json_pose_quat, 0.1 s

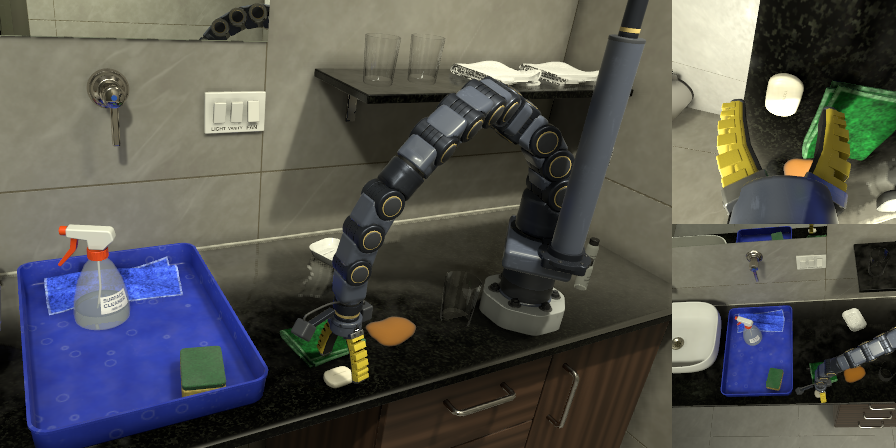R 275 356 859, -1 -1 -100, 84 -54 0, 61. Camera 97 1122 1462, 24 -87 -42, -95 -31 10
{"arm": {"position": [0.275, 0.356, 0.859], "rotation": [0.002, 0.878, 0.479, -0.008], "gripper": 0.061}}

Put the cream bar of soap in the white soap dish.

{"arm": {"position": [0.275, 0.356, 0.857], "rotation": [0.003, 0.882, 0.472, -0.004], "gripper": 0.060}}
